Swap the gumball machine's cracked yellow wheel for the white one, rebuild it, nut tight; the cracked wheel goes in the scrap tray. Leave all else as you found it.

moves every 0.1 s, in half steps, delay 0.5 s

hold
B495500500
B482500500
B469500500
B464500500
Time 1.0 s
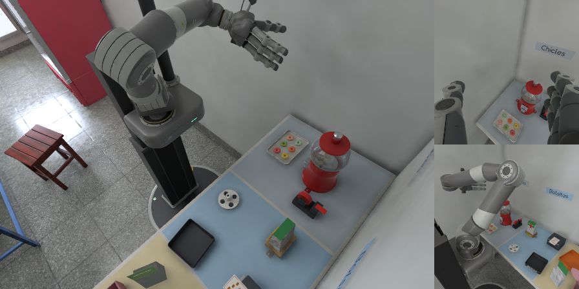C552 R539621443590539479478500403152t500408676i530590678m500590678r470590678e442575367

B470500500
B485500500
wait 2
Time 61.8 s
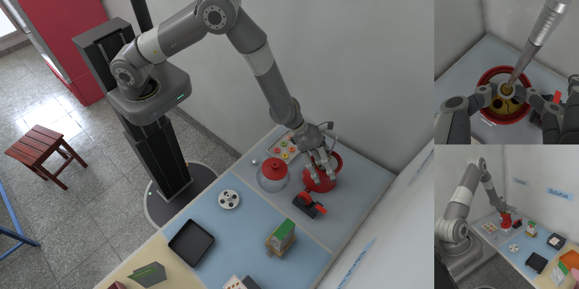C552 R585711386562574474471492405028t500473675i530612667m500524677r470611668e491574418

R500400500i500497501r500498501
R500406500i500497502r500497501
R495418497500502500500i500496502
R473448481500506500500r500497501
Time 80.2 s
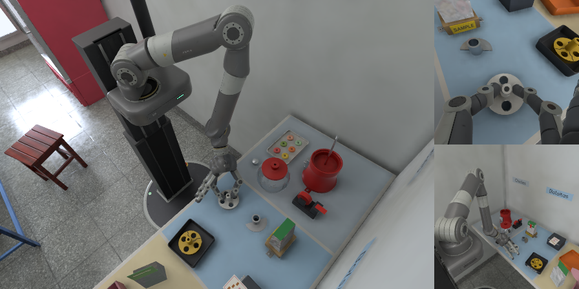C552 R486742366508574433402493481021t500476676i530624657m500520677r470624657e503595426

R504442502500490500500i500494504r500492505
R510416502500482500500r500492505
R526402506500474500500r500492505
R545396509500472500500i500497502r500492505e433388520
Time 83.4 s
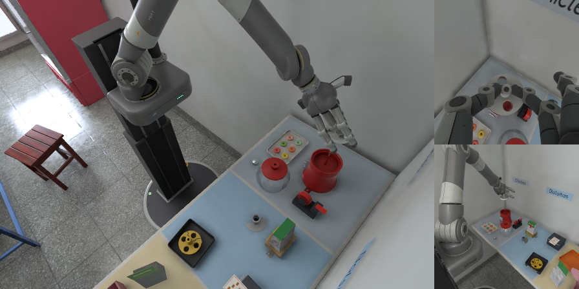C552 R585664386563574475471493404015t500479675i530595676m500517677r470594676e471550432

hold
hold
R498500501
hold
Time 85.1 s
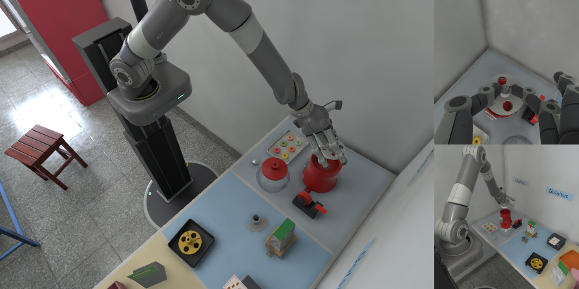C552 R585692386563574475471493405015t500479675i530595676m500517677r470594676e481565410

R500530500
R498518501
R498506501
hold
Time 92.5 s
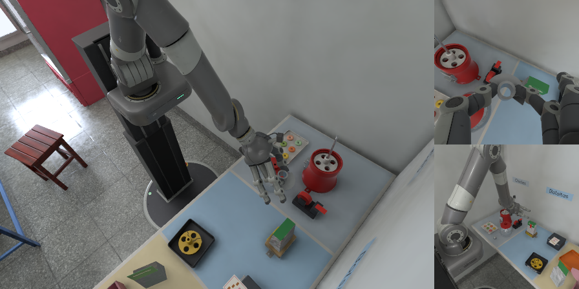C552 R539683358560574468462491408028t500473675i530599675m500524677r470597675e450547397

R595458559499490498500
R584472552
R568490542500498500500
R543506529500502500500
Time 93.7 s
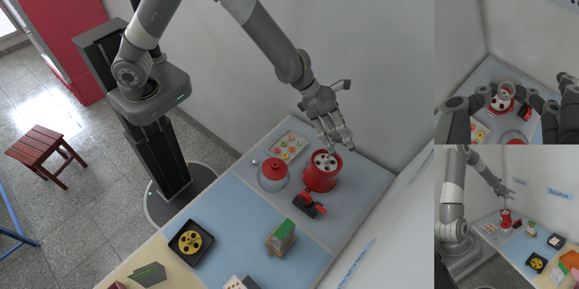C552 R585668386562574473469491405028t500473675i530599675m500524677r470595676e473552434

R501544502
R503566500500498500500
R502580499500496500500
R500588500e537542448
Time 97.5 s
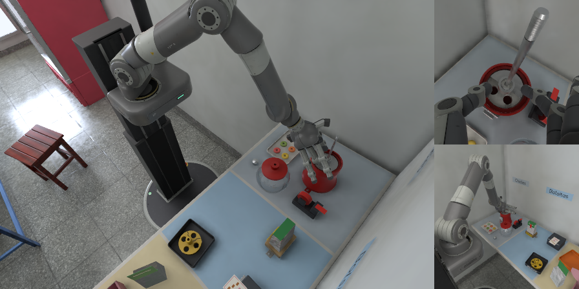C552 R579707388563574475472492404054t500460676i530622659m500538678r470621660e487571413

R377492497507508505500
R380494497507508505500e447462487
R392502497507506505500
R412510496505506506500
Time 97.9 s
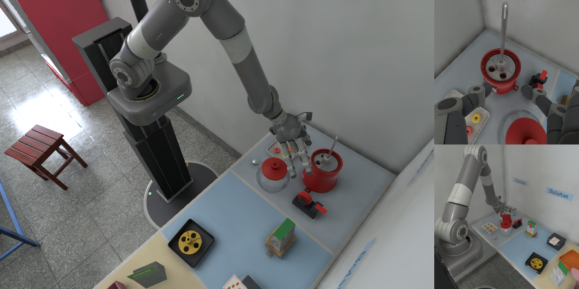C552 R558701390559576475467495406054t500460676i530623659m500538678r470625657e475558411

R447520493505506506500
R476526494505506503500
R492520496
R499506498501500502500i500503497
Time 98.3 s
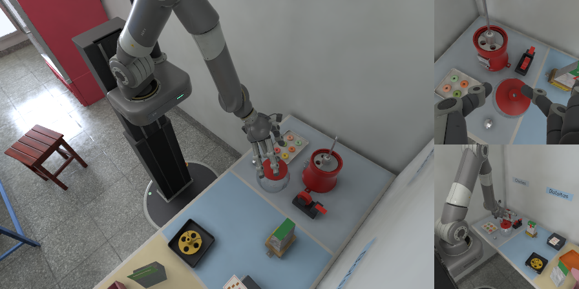C552 R532699389556579476463498407054t500460676i530623659m500538678r470625657e463550407

hold
hold
hold
Rt500492503i500498501m500508502r500495504
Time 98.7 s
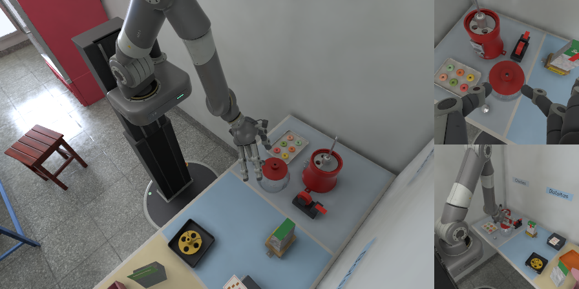C552 R524704388553581476459500409054t500460676i530623659m500538678r470625657e463552403

Rt500475505i500488509m500523504r500485511
Rt500458503i500476515m500542502r500474517
Rt500456498i500480512m500542498r500472516
Rt500468496i500488506m500527497r500479511
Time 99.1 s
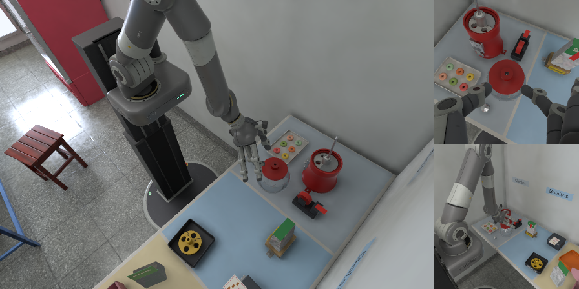C552 R524704388553582477459500409054t500460676i530622659m500538678r470625657e463552403

Rt500483496i500498500m500515496r500489505
Rt500491497i500503497m500507498
Rt500496499m500504499
R500504500i500506496
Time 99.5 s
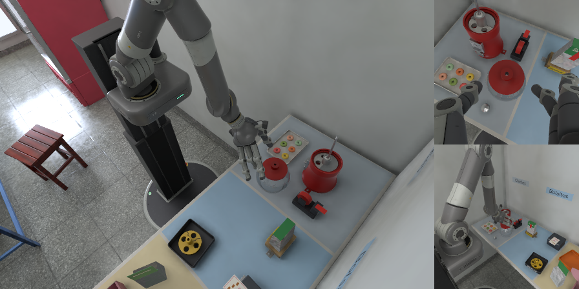C552 R524704388553582477459500409127t500425681i530597677m500575682r470601673e463552403

R506526498i500506496
R513550494t500501500i500506496
R519572492i500506496
R522582489i500506496
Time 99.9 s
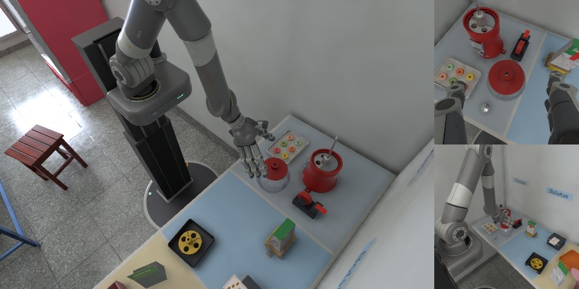C552 R524704388553582477459500409152t500408676i530589681m500590678r470591678e463552403

R522582489i500506496
R523576491i500506496
R522566492i500506496
R519554492i500506496e532554491
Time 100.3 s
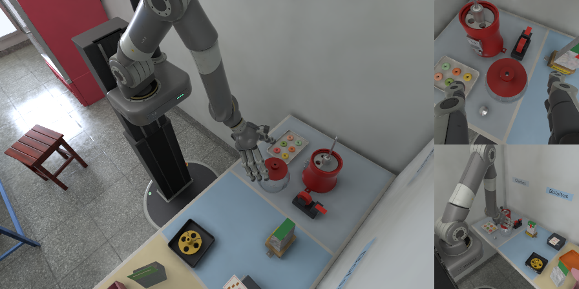C552 R527714387553582477459500409152t500408677i530589681m500591678r470591678e470560398

R515542493i500506496
R510532497i500506496
R505516496i500504497
R502504499i500503497
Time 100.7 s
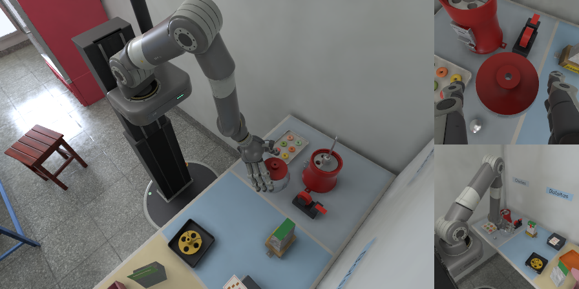C552 R532731385553582477459500409152t500408676i530589681m500591678r470591678e481577391

Ri500506495
Ri500508493
Rt500505500i500497498m500496500r500495501
Rt500512500i500486501m500488500r500487501
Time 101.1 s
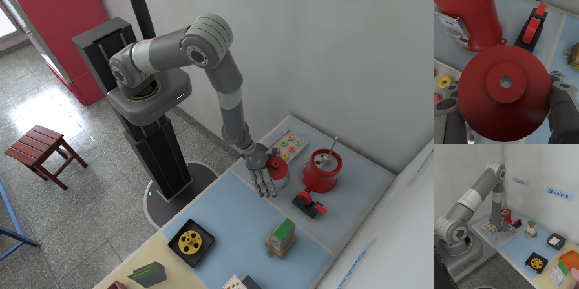C552 R534738383553582477459500409152t500407676i530589681m500591678r470591678e484584389

Rt500511500i500483502m500488500r500488500
Rt500510499i500487501m500489499r500490499
Rt500497500i500495500m500502500r500497499
Rt500499501m500498501r500501500
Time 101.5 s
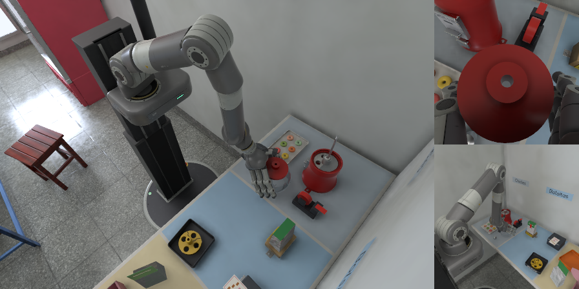C552 R535738384553582477459500409152t500408676i530593676m500590678r470590678e484584389

Rt500506503i500497501m500494502r500498501
Rt500515504i500494502m500490502r500494502
R500496500t500517504i500493502m500489502r500492502
R500478500t500516503i500492501m500487502r500492501
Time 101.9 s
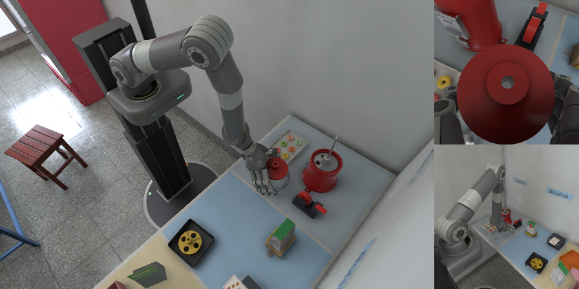C552 R535738383553582477459500409142t500416676i530576678m500581677r470576678e484584389

R500452500t500517503i500492501m500486502
R498420501
R500396503500498500500m500487502
R504378505500496500500
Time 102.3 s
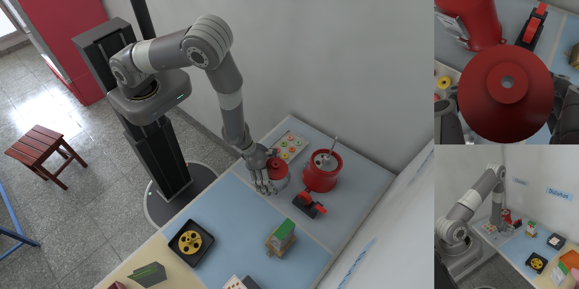C552 R534738383553582477459500409140t500417677i530574679m500581678r470575679e484584389

R506372508500496500500
R509370511500496500500
R516372515500496500500
R531374521500494500500
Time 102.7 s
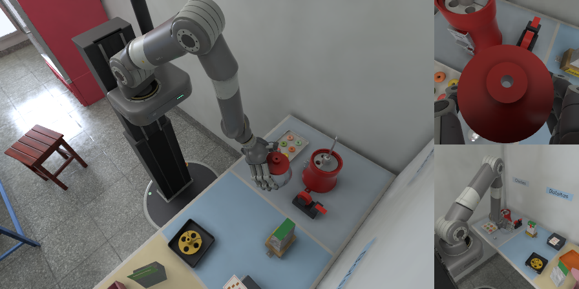C552 R535722384553582477460500408140t500417677i530573679m500580678r470574679e477569394

R545382525500494500500
R561400516500496500500
R575416507500496500500
R589424500500496500500
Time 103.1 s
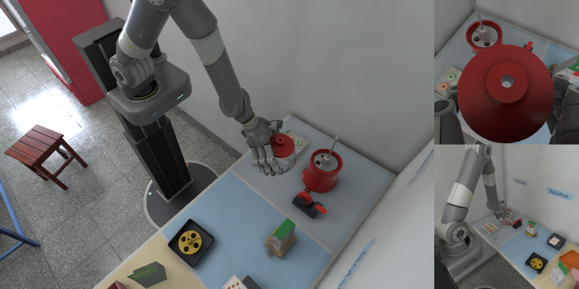C552 R537694386554581478462500407140t500417677i530573679m500580678r470574679e459547408

R600426494500496500500
R608432492
R613442488499498498500e553528516
R602464487499496498500
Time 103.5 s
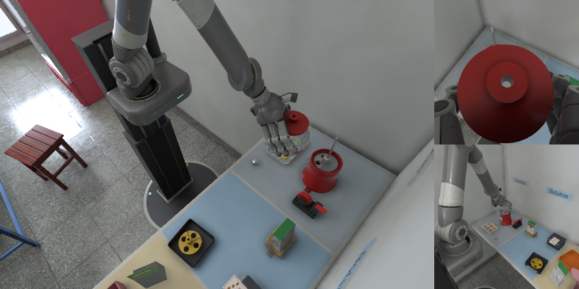C552 R549672390554582480466500406140t500417677i530573679m500580678r470574679e452539423

R583492487499496498500
R553528492499496498500
R524562498
R504582499
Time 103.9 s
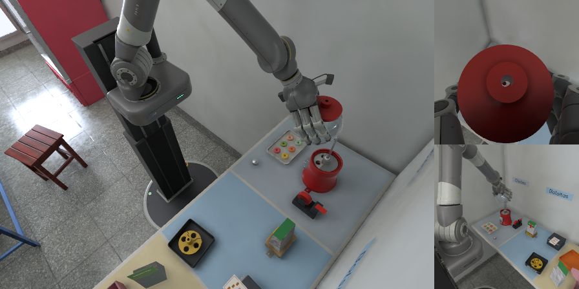C552 R573657388554582482468500405140t500417677i530573679m500580678r470574679e461543431

R496588498
R496588498
R497586500
R497572500
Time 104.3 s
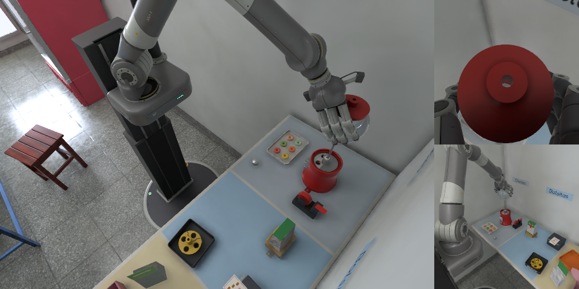C552 R586663386554582483471500404140t500417677i530573679m500580678r470574679e472551428

R496550501
R496526501
hold
hold
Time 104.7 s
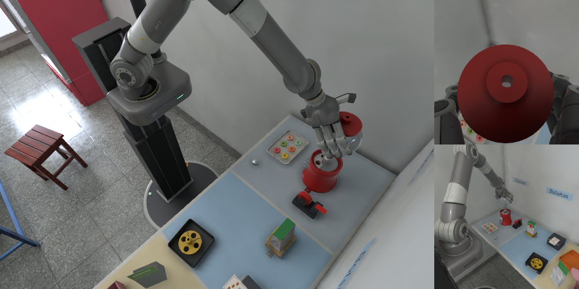C552 R586682386555582483471500404140t500417677i530573679m500580678r470574679e480559423

hold
hold
hold
hold
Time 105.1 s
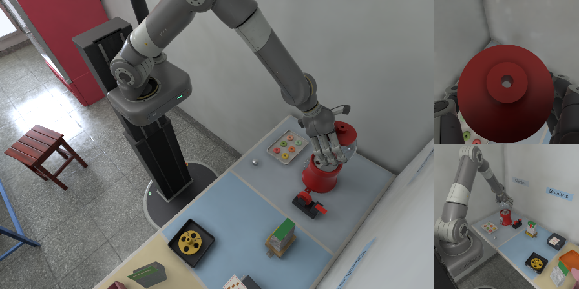C552 R586690386555582483471500404140t500417677i530573679m500580678r470574679e482563420

hold
R494508500
R492518499
R494520500t500516503i500494501m500486503
R499516498
R499514498
R497516500
